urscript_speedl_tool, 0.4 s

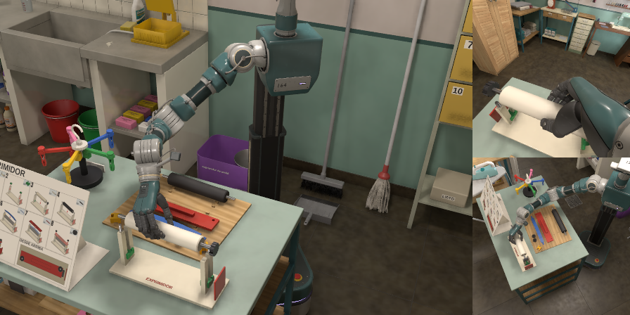R -181 975 1108, 43 88 -19, -40 0 -92, 38, tips 15 21 124, 20 73 125, 3 74 125, -13 74 122, -28 74 109. Base. Camera 1171, 1 55 83, 100 -2 0

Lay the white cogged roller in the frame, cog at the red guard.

speedl(in_tool([-0.025, -0.002, 0.033, 0.01, 0.02, -0.04]), a=5)
rq_move(193)
set_thumb([0.000, 0.000, 0.000])
set_index([0.000, 0.000, 0.000])
set_middle([0.000, 0.000, 0.000])
set_ring([0.000, 0.000, 0.000])
set_little([0.000, 0.000, 0.000])
set_base([0.000, 0.000, 0.000])
